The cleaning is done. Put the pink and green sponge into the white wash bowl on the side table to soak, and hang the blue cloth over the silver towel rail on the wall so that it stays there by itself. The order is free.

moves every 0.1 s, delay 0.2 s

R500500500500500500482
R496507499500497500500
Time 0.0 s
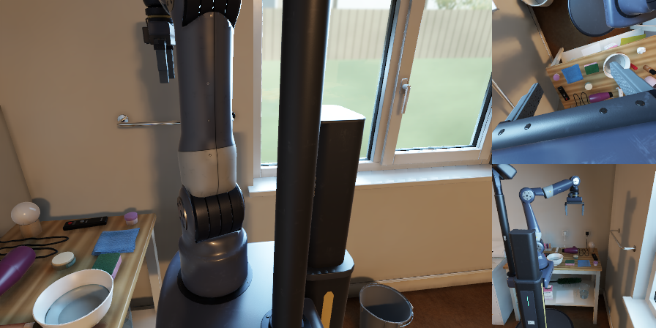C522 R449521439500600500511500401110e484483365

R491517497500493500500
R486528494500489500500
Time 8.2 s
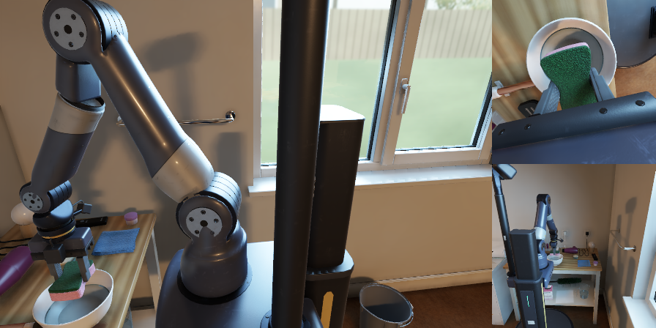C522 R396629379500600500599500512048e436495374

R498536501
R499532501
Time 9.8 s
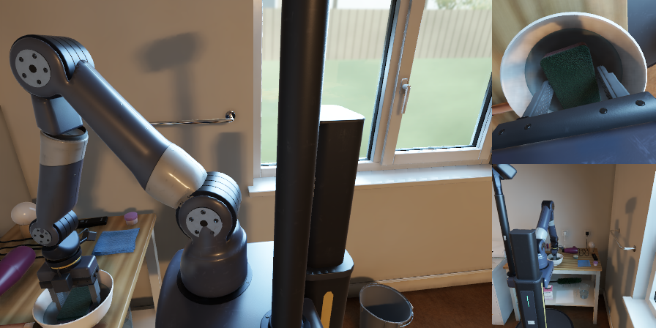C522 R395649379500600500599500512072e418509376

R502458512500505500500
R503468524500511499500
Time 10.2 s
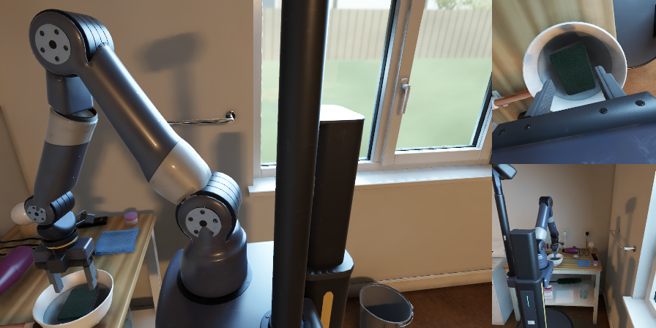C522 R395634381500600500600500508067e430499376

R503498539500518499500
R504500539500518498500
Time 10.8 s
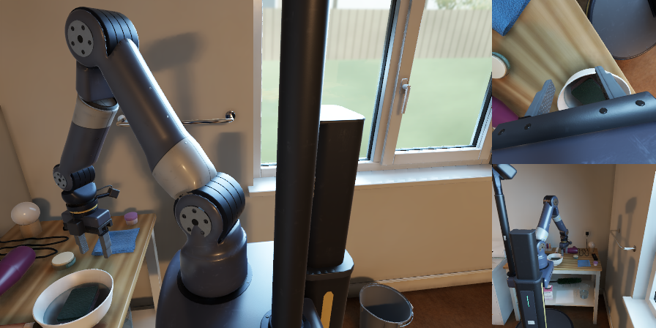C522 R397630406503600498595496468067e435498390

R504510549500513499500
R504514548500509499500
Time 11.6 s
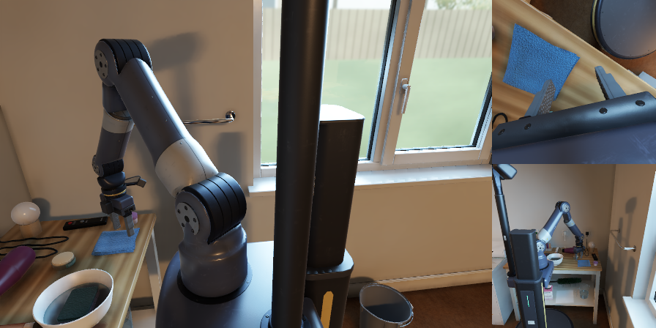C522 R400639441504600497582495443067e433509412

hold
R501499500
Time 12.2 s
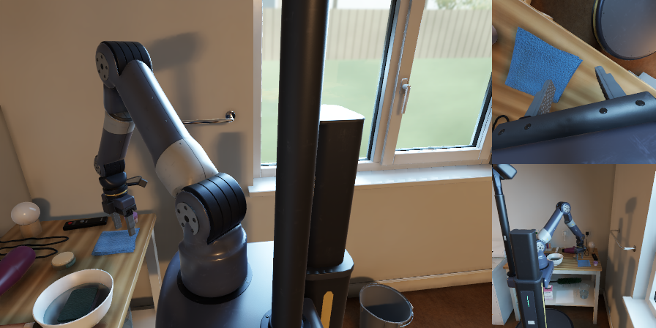C522 R400640442504600497582495443067e433510413

hold
hold
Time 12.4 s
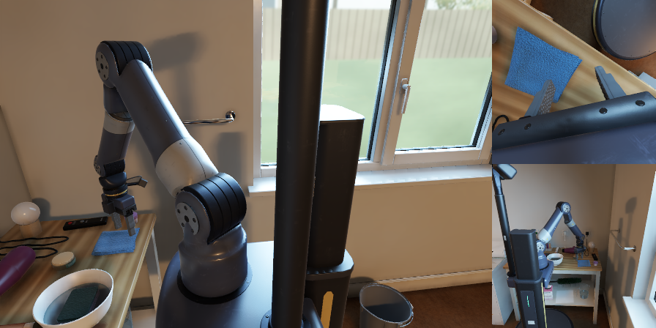C522 R400639442504600497582495443067e433510413

R501509500
R501520501
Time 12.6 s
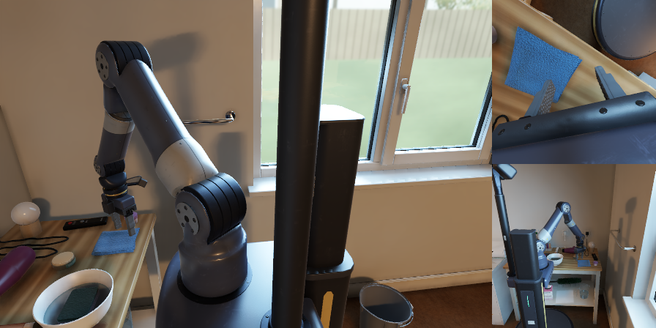C522 R400639442504600497582495443067e433510413

R501529502
R502532501
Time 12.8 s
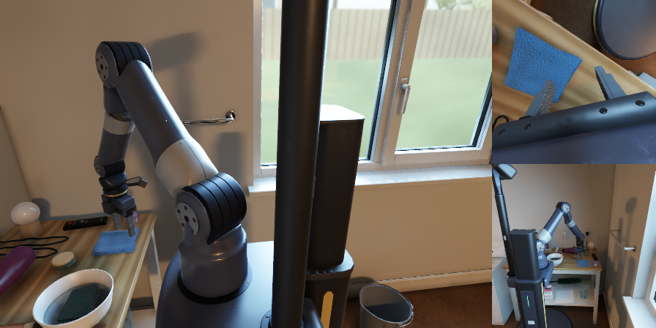C522 R401641442504600497582495443067e432511413

R501527500
R500519500
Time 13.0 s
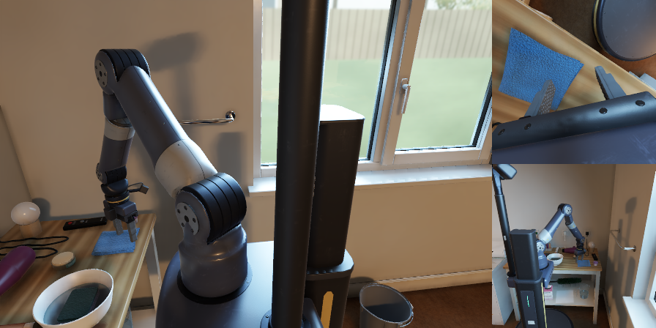C522 R401647442504600497582494443067e429515416

R501509500
hold
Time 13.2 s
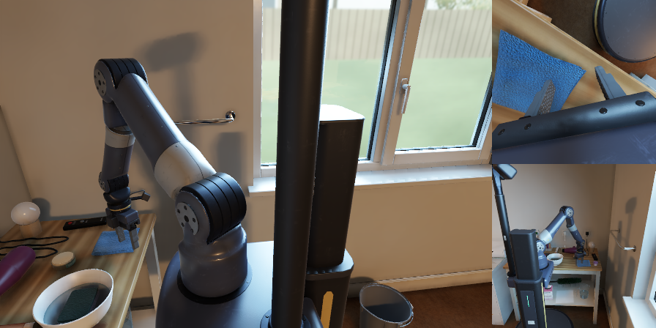C522 R401654443504600497582494443067e427519419

hold
hold
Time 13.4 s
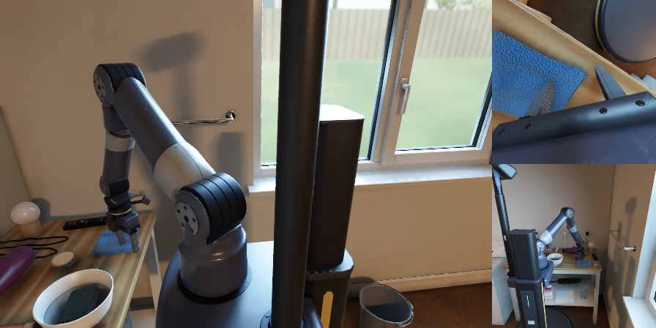C522 R401656443504600497582495443067e426521420

R500501500
R500503500
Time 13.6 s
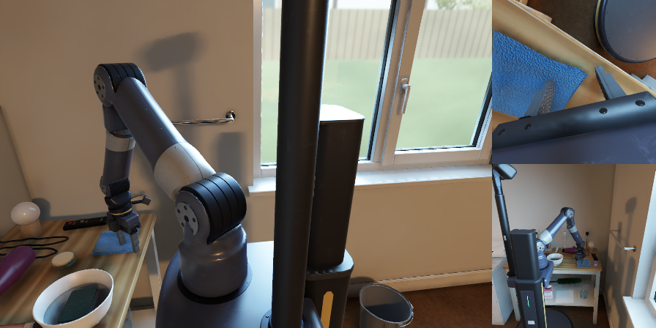C522 R401656443504600497582495443067e426521419

hold
hold
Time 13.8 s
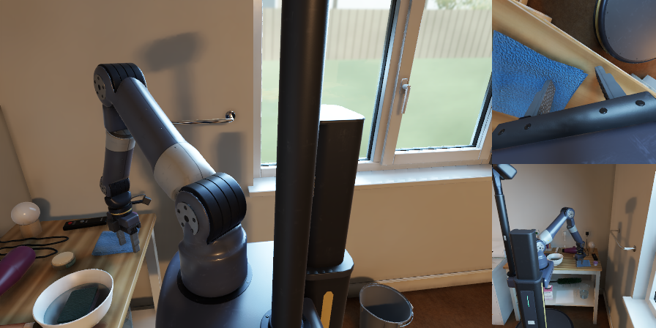C522 R401656443504600497582495443067e426521420

hold
hold
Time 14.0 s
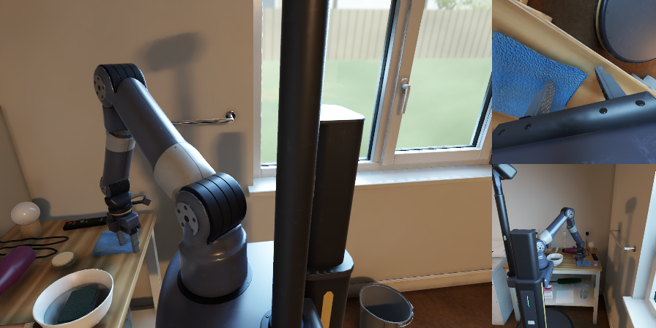C522 R401657443504600497582495443067e425521420

hold
R498501501500500499490
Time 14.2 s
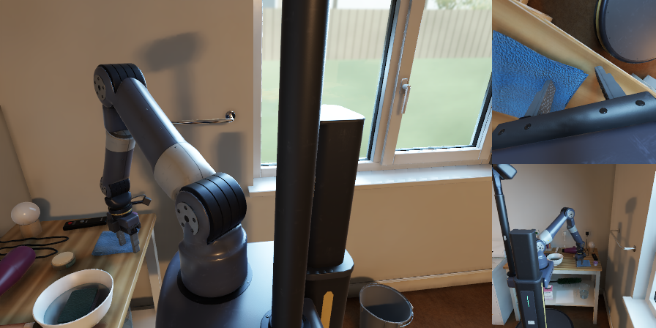C522 R401657443504600497582495443067e426521420

R496501502500500499479
R495501503
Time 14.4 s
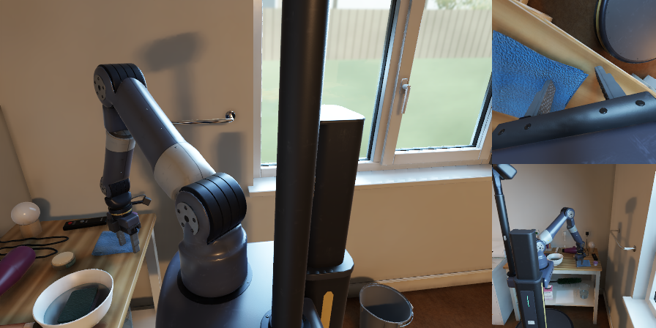C522 R401657443504600497582495443067e426521420

R496501503500500500478
R497501503
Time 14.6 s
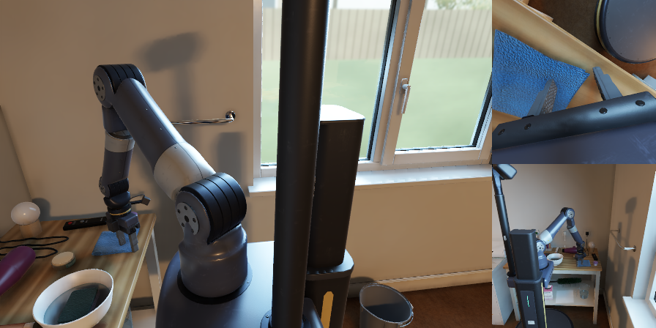C522 R400657443504600497582495443061e425522420

R496501503499500500490
R495501503500500500490
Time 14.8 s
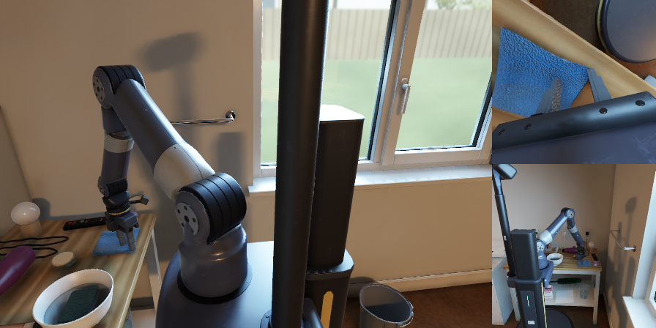C522 R399657444504600498582495443038e425522420

R496501503500500500490
R496501503500500500490
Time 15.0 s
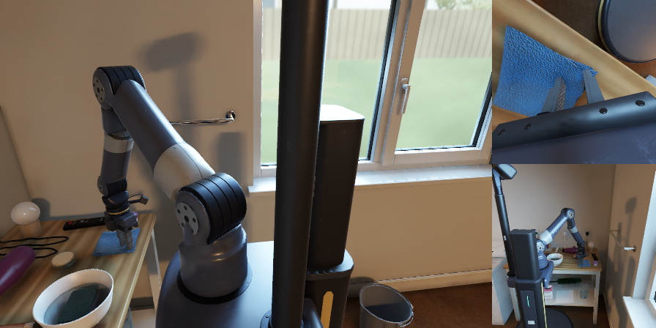C522 R398657445504600497582495443028e424523420

R496501503500500499491
R495501504500500500493
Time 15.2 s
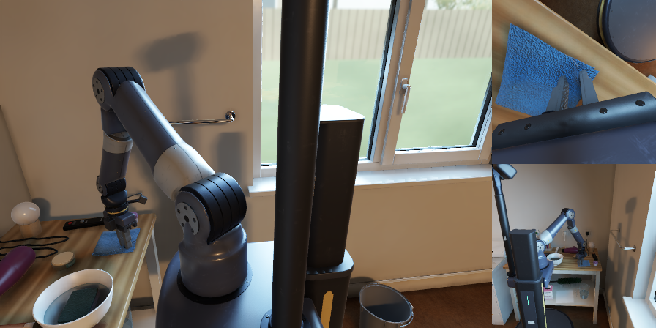C522 R397657446504600497582495443018e424523420

R494501504500500500495
hold
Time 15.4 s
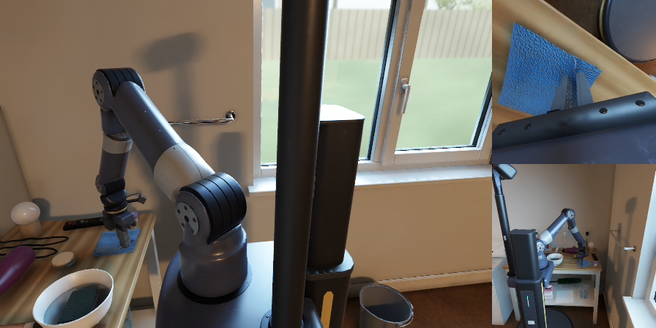C522 R396657446504600497582495443011e424524420

hold
hold
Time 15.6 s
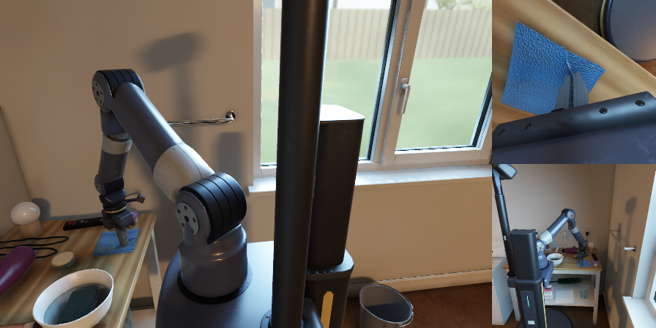C522 R394657447504600497582495443003e423525421

R499489501
R498476501
